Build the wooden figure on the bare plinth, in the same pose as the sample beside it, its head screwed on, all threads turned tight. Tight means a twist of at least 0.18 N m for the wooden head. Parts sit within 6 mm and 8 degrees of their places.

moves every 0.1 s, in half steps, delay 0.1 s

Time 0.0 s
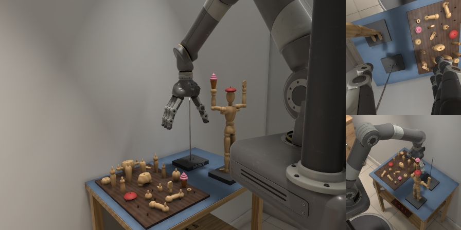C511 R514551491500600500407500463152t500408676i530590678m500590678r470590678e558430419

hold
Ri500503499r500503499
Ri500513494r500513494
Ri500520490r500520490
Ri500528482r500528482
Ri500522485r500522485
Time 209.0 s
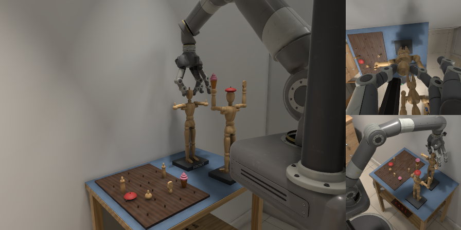C511 R519521520499600499590501544029t500472676i530595676m500525678r470594676e550438427

R499502502500606500500
R500502500500606500500
R500502500500604500500
R500502500500604500500
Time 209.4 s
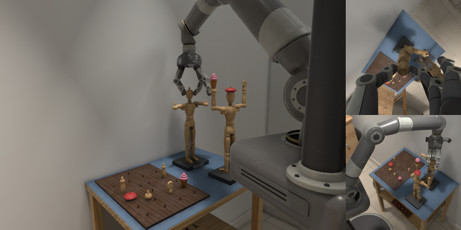C511 R519521520499600500594500466029t500473676i530595676m500525678r470594676e545439426

R500500500498606499500
R500502500498606499500
R499502502501604498500
R500500500501604498500
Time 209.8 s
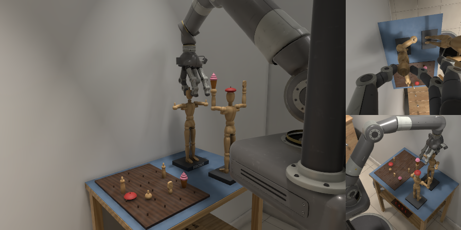C511 R519522520499600500541500409029t500473676i530595676m500526678r470594676e540440424

R500502500500580500500
R500502500500538500500
hold
hold
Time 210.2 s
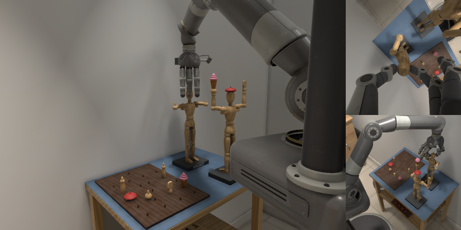C511 R519522520500600500495500400029t500473676i530595676m500526678r470594676e535442423

R500500500500500500500t500495500i500498501m500503500r500498501
Rt500496499i500497501r500495502
Ri500494502m500502499r500494502
Rt500496499i500494502m500503499r500494502
Rt500495500i500494502m500504500r500494502
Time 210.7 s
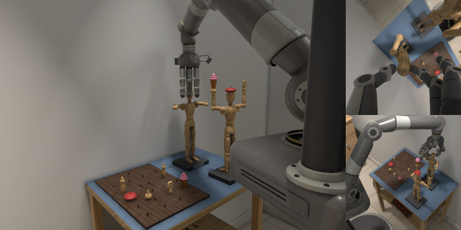C511 R519522520500600500495500400035t500470675i530591678m500528678r470590678e535442423

Rt500496501i500494502r500494502
Ri500494502m500503501r500494502
Ri500494502r500494502
Ri500494502r500494502
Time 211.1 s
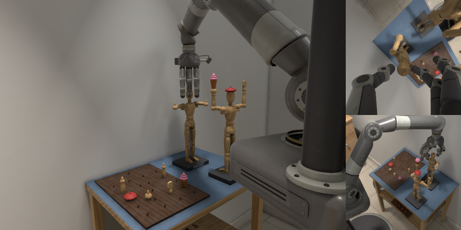C511 R519522520500600500495500400043t500466676i530584680m500532678r470583680e535442423

R500500500i500494502r500494502
Ri500494502r500494502
Ri500494502r500494502
R500500500498498499500i500494501r500494501
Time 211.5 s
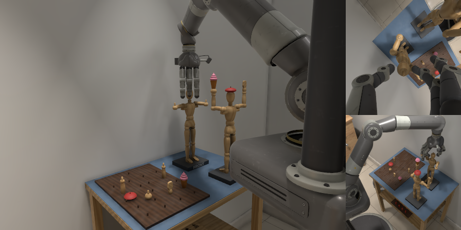C511 R519522520500600500495500400044t500465676i530577682m500532678r470577682e535442423

R500496500500484500500i500494501r500494501
R500492500500464500500i500494501r500494501
R503492499500436500500i500494501r500494501
R503498499500410500500i500494501r500494501
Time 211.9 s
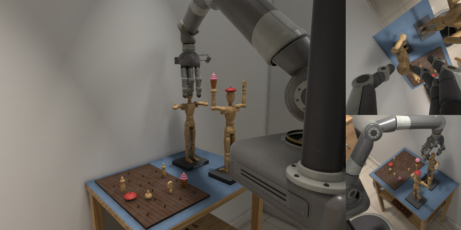C511 R519521520500600500515500401044t500465676i530571683m500532678r470570683e536442423

R502500501500398500500i500494501r500494501
R500500500500396500500i500494501r500494501
R500500500499396502500i500494501r500494501
R500500500499396502500i500494501r500494501
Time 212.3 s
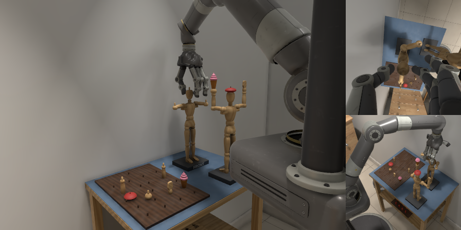C511 R519521520500600500579500439044t500465676i530564684m500532678r470563685e542440425

R501498503500396500500i500494501r500494501
R500498500500396500500i500494501r500494501
R500500500500396500500i500494500r500494500
R500500500500396500500i500494500r500494500
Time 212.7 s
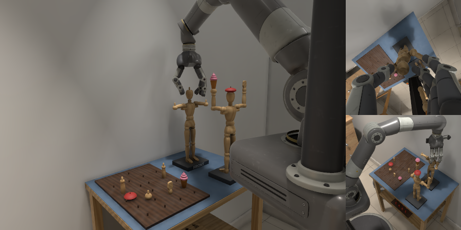C511 R519520520500600500599500514044t500465676i530557686m500532678r470557686e547439426

R500500500499396502500i500494500r500494500
R499500502499396502500i500494500r500494500
R499500502500398500500i500494500r500494500
R500500500500398500500i500494500r500494500
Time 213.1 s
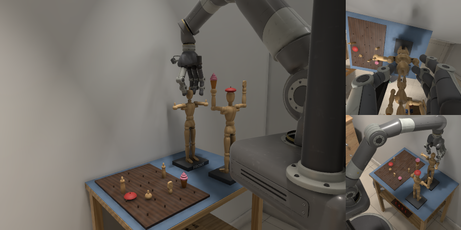C511 R519521520500600500559500581044t500465676i530550685m500532678r470550686e551438428

R501500498500396500500i500494500r500494500
R500500500500396500500i500494500r500494500
R500500500499396502500i500494500r500494500
R498500499499396502500i500494500r500494500
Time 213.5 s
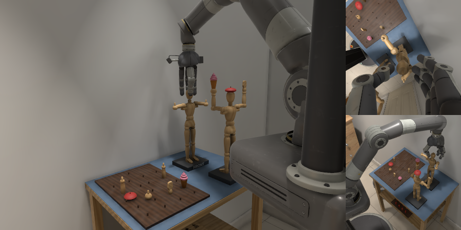C511 R519521520500600500484500599044t500465676i530544685m500532678r470543686e555438430

R500500500500396500500i500494500r500494499
R500498500500396500500i500494499r500494499
R500500500500396500500i500494499r500494499
R501500498500396500500i500494499r500494499
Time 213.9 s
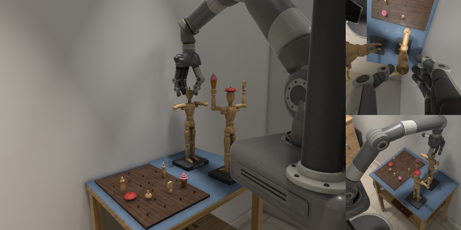C511 R519520520500600500418500557044t500465676i530537685m500532678r470536685e559438431

R501500498500396500500i500494499r500494499e524502509
R500500500500396500500i500494499r500494499
R500500500500398500500i500494499r500494499
R500500500500396500500i500494499r500494499
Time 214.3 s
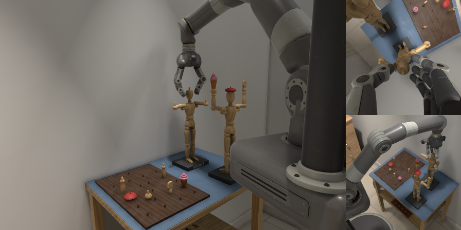C511 R519521520500600500402500482044t500465676i530530684m500532678r470530684e564439433

R501500498500398500500i500494499r500494499
R501500498500400500500i500494499r500494499
R500500500500400500500i500494499r500494499
R500500500500404500500i500494499r500494498
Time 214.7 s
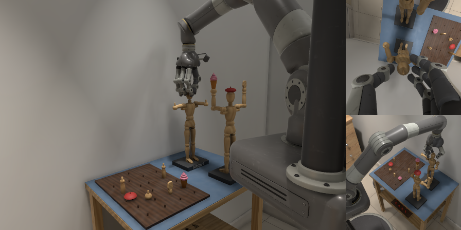C511 R519521520500600500442500418044t500465676i530524683m500532678r470523683e567439435

R500500500500436500500i500494498r500494498
R500500500500474500500i500494498r500494498
Ri500494498r500494498
Ri500494498r500494498
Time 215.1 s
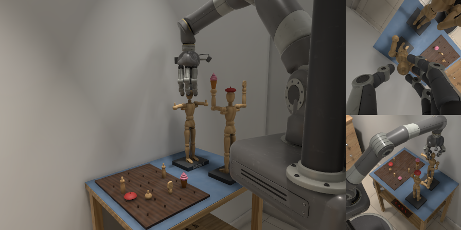C511 R519521520500600500478500402044t500465676i530517681m500532678r470516680e569440436

Rt500505500i500499499m500497500
Ri500495498m500495499r500495498
Rt500506500i500496498m500494499r500496498
Rt500506500i500495498m500494499
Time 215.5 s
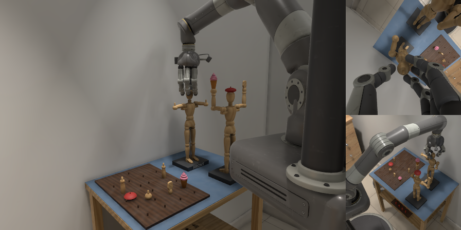C511 R519521520500600500478500403037t500468676i530512679m500529678r470510678e569440436

Rt500506500m500494499r500497498
Rt500506499i500497498m500495498
Rt500506499m500495498r500498499
Rt500506499r500498499
Ri500498499m500495499r500498499
Ri500498499
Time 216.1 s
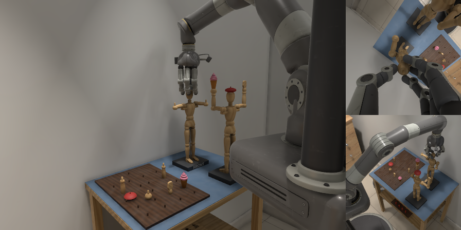C511 R519521520500600500478500403029t500474676i530507676m500526677r470506676e569440436

Rr500499499
Ri500499499m500494498r500499499
hold
R501500498499502502500
R501500498499514502500
R501500498500530500500
R499500497500558500500
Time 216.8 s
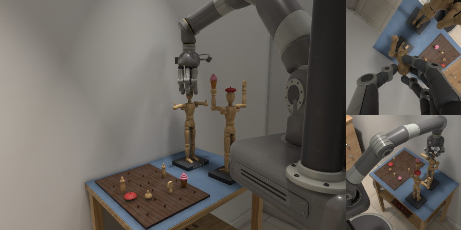C511 R519521520499600500473500404029t500474676i530505675m500526677r470505675e569440436

R499500497500584500500
R499500497498596499500
R499500497498600499500
R498500499500602500500
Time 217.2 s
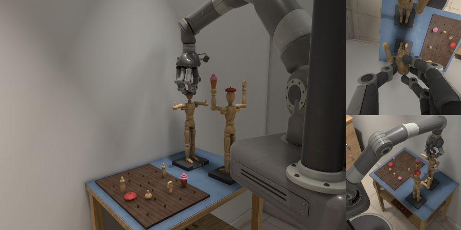C511 R519521520500600500426500433029t500474676i530505675m500526677r470505675e566439434

R498500499500604500500
R498500499500604500500
R498500499500604500500
R498500499500604500500
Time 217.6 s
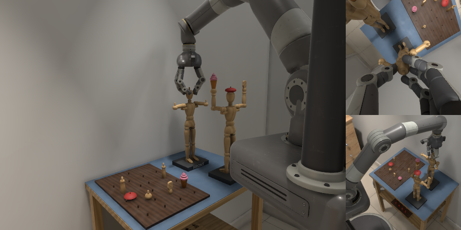C511 R519521520500600500400500504028t500474676i530505675m500526677r470505675e563438432

R499500502500604500500
R499500502500604500500
R499500502500604500500
R499500502500604500500
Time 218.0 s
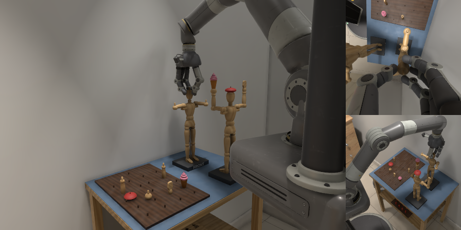C511 R519521520500600500433500574028t500474676i530505675m500525677r470505675e559438431

R499500502500604500500
R500498500500604500500
R500498500500604500500
R501500503500604500500
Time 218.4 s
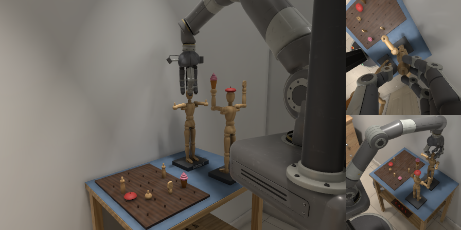C511 R519521520500600499506501600029t500474676i530505675m500525677r470505675e555438429

R502500501501606498500e488500493
R502498501501604498500
R502498501500604500500
R502500501500604500500
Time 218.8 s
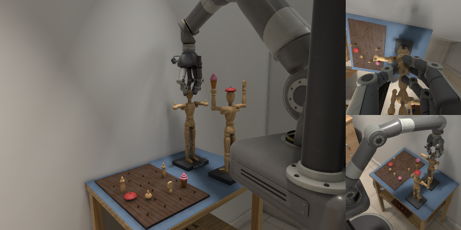C511 R519521520500600499575501566029t500473677i530505675m500525677r470505675e551438428

R502500501501604498500
R502500501501604498500
R502500501500606500500
R503500499500604500500
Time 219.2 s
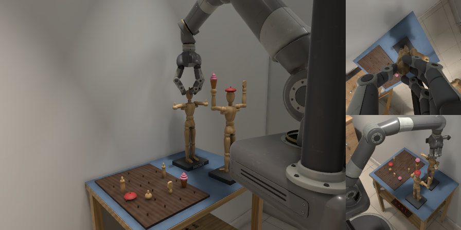C511 R519521520500600500600500492029t500473677i530505675m500525677r470505675e547438426

R501500498500604500500
R501500498500604500500
R503498499498604499500
R501500498498604499500
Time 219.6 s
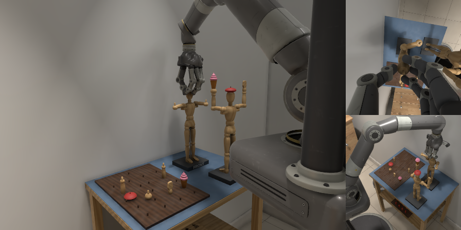C511 R519521520499600500564501423029t500473677i530505675m500525677r470505675e542439424

R501500498498604499500
R501498498500576500500
R500500500501534498500
hold
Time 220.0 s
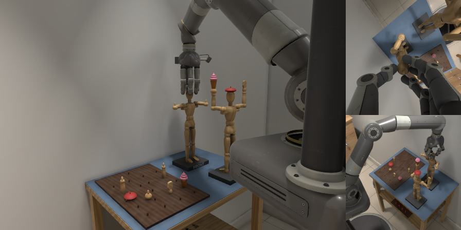C511 R519521520499600500498500400028t500473677i530505675m500525677r470505675e537441423

R501500498500500500500
hold
Rt500501499i500499499m500501500r500499499
Rt500496499m500502499
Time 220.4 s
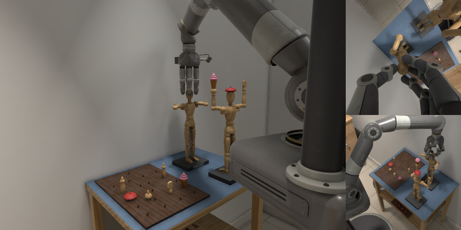C511 R519521520500600500495500400029t500473677i530505675m500525677r470504674e536441423

Rt500497498m500502499
Rt500497499m500502499
Rt500495499m500504500
Rt500493501m500505501
Rt500495501
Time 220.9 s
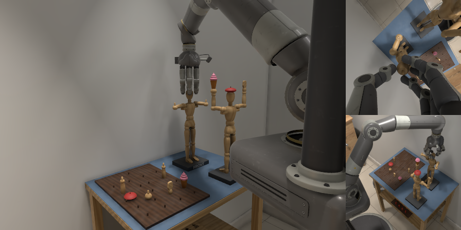C511 R519521520500600500495500400035t500469675i530504674m500528676r470504674e536441423

Rm500502501
Rt500499500m500501501
Rt500501500
hold
Rm500501501
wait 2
R500500500500472500500
R500500500500428500500
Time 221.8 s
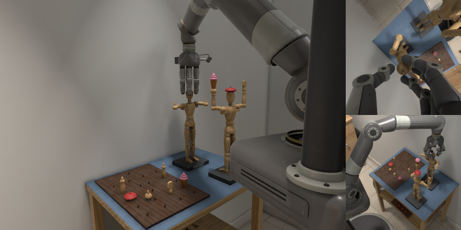C511 R519521520500600500495500400044t500465676i530504674m500533678r470504674e536441423

R502498501500402500500
R502498501500394500500
R502500501500394500500
R500500500500394500500
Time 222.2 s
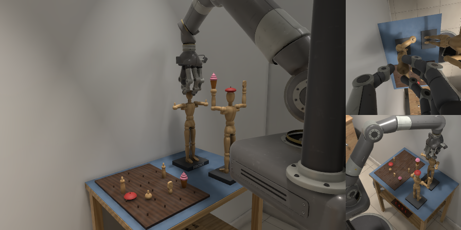C511 R519521520500600500557500418044t500465676i530504674m500533678r470504674e541440424

R500498500500392500500
R500498500499392502500
R501500503499394502500
R501500503502394501500
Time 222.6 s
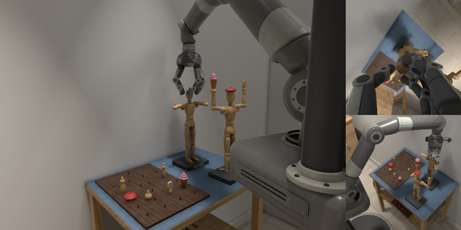C511 R519521520500600499599500486044t500465676i530504674m500533678r470504674e546439426

R500500500502394501500
R499500497500396500500
R500500500500398500500
R499500502500400500500
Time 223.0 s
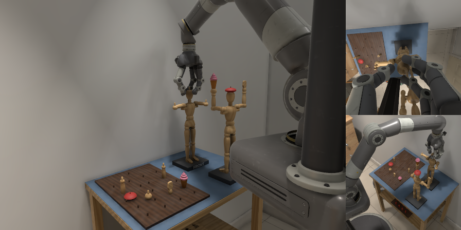C511 R519521520500600500579500561044t500465676i530504674m500533678r470504674e551438427

R500498500500400500500
R500500500500398500500
R500500500500398500500
R500500500500398500500
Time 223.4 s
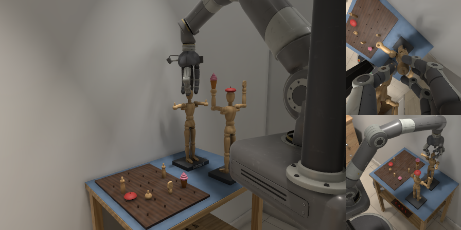C511 R519521520500600500514500599044t500465676i530504674m500533678r470504674e554438429

R500500500500400500500
R500500500500400500500
R498500499500398500500
R500500500500398500500
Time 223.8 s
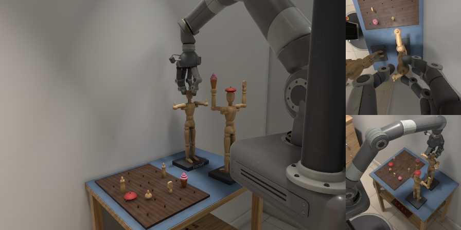C511 R519521520500600500433500574044t500465676i530504674m500533678r470504674e559438431

R501500498500398500500
R501500498500398500500
R500500500500398500500
R500500500500400500500e523506513
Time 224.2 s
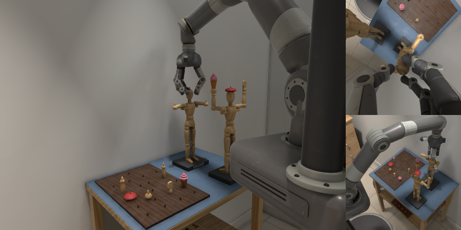C511 R519521520500600500401500516044t500465676i530504674m500533678r470504674e562438432

R500500500500400500500
R503500499500398500500
R499500497500398500500
R500500500500398500500
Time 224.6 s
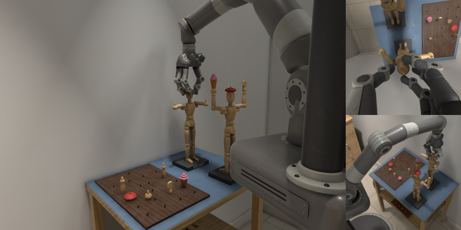C511 R519521520500600500418500442044t500465676i530504674m500533678r470504674e566439434

R500500500500400500500
R502500501500426500500
R500500500500466500500
hold
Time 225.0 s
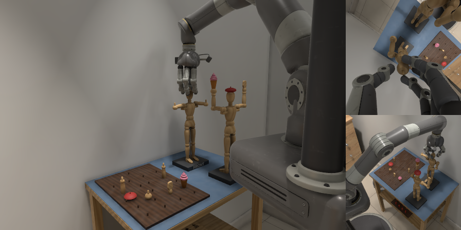C511 R519521520500600500474500403044t500465676i530504674m500533678r470504674e569440435

hold
Rt500502500m500498500
Rt500503501m500498501
Rt500506500m500494499
Rt500506500
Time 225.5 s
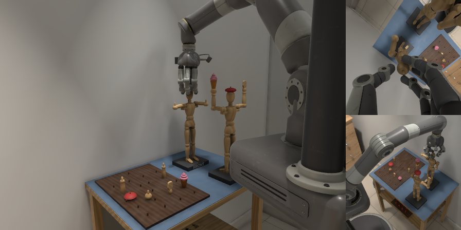C511 R519521520499600500478500403042t500467676i530504674m500532678r470504674e569440436

Rt500507499m500494499
Rt500507499m500494499
Rt500507499m500495499
Rm500494499
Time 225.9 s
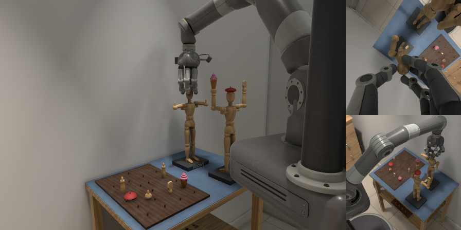C511 R519521520500600500478500403030t500472676i530504674m500526677r470504674e569440436

hold
hold
R501500498m500495498
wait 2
R499500497500516500500
R499500497500538500500
R499500497498564499500
R499500497498588499500
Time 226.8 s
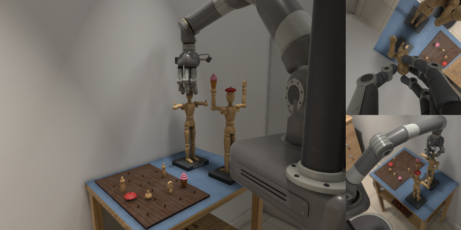C511 R519521520499600500465500406030t500473677i530504674m500526677r470504674e569439435

R498500499500598500500
R499500497500600500500
R498500499500602500500
R498500499500606500500
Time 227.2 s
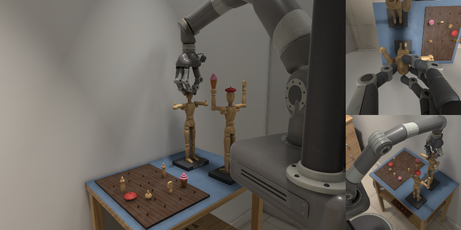C511 R519521520500600500413500451030t500473677i530504674m500526677r470504674e565439434

R498500499500606500500
R498500499500604500500
R498500499500604500500
R498500499500604500500
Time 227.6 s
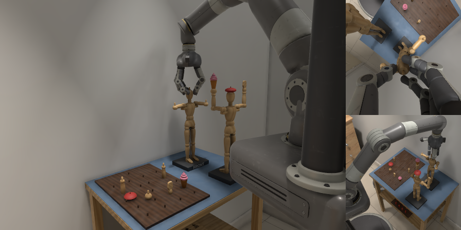C511 R519521520500600500404500528030t500473677i530504674m500526677r470504674e561438432

R498500499500604500500
R498500499500606500500
R500500500500604500500
R500500500500604500500
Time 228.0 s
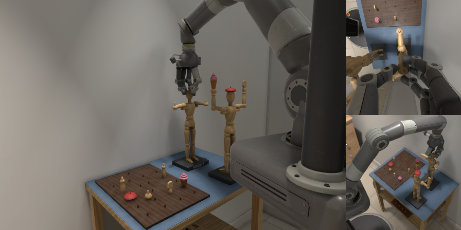C511 R519521520500600500453501588030t500473677i530504674m500526677r470504674e557438430

R499500502502604501500
R499500502502604501500
R500500500500604500500
R500500500500604500500
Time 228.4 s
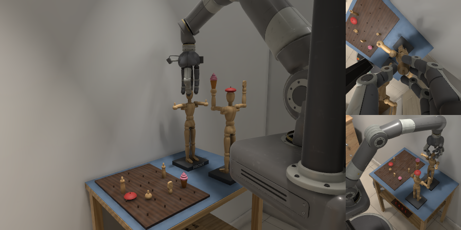C511 R519521520500600500530500596030t500473677i530504674m500526677r470504674e554438429

R500500500500606500500
R500500500500604500500
R502500501500604500500e487502495
R502500501500604500500
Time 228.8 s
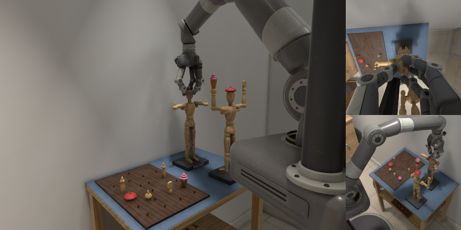C511 R519521520500600500589501546030t500473677i530504674m500526677r470504674e549438427

R502500501500604500500
R501500498501604498500
R501500498499604497500
R501500498498604499500
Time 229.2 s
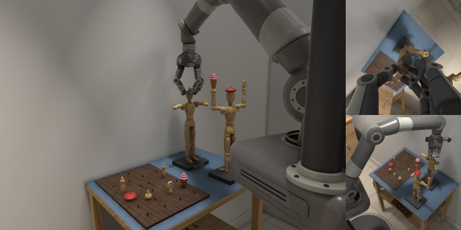C511 R519521520500600500595500468030t500473677i530504674m500526677r470504674e545439425

R502500501500604500500
R502500501500604500500
R503502499500604500500
R503502499500602500500
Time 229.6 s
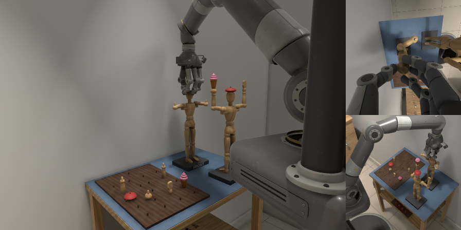C511 R519521520500600500544500410029t500473677i530504674m500525677r470504674e540440424

R503500499500570500500
R503500499498528499500
hold
hold
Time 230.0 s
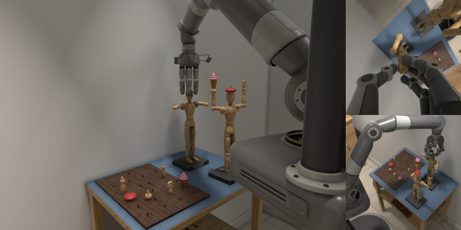C511 R519521520499600500494500400029t500473677i530504674m500525677r470504674e536442423

Rt500495500m500503500
Rt500496499m500502499
Rm500502499
Rt500497499m500503500
Rt500495500m500505501
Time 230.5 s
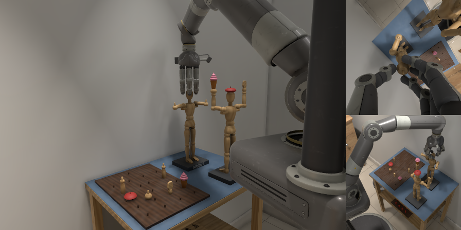C511 R519521520500600499494499400034t500469676i530504674m500527676r470504674e536442423

hold
Rt500497500
Rm500502501
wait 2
R500500500502454501500
